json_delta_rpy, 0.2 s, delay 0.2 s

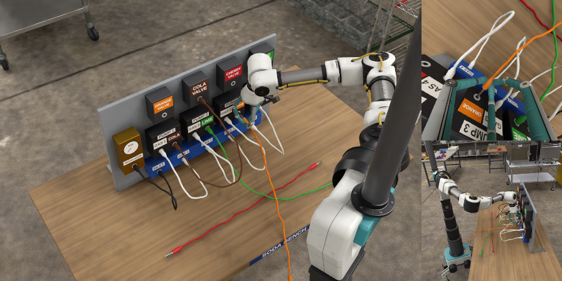R 569 -437 162, 17 -3 -98, 18 98 0, 8, tips 0 -17 199, 5 4 197, -7 3 197. Base. Camera -151 703 1492, 42 -54 -73, -80 -60 -1

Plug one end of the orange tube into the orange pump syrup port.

{"arm": {"position": {"x": 1.4, "y": -0.7, "z": 2.9}, "rotation": {"roll": 0.0, "pitch": -0.9, "yaw": 0.0}, "grip": 0.10}}
